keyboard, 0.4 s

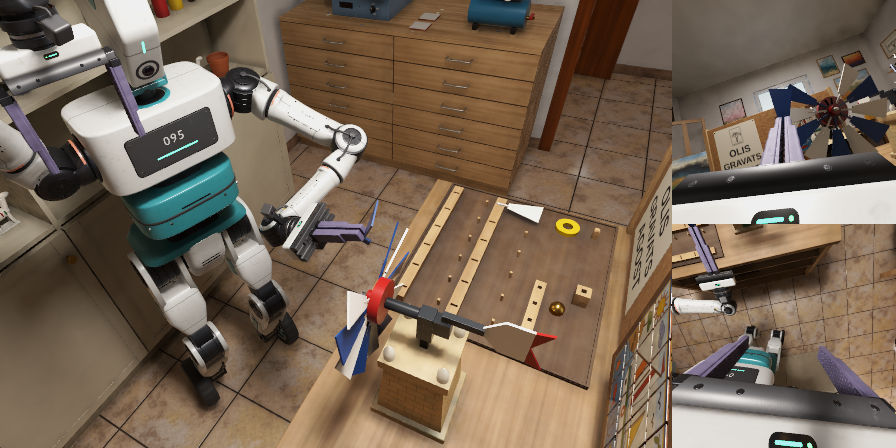R -408 372 597, 0 100 0, -75 0 -66, 128. L -4 621 620, 75 -42 -51, -47 19 -86, 4. Base. Camera 888, -5 69 72, 100 8 0

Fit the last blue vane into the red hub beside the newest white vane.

L> a32 r28 s98 k5 e1 l14 x3
